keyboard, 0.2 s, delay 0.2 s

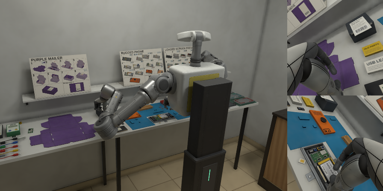R 217 799 1804, 1 100 1, -84 0 54, 4, tips 17 36 122, 19 65 124, 6 47 80, -11 43 71. L -281 743 1586, 0 100 0, 66 0 -75, 5, tips 17 -35 122, 19 -66 124, 6 -47 80, -11 -44 72. Base. Camera 896, 1 35 93, 100 -2 0

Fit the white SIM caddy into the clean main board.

R> a20 f18 s13 q3 x1 L> x1
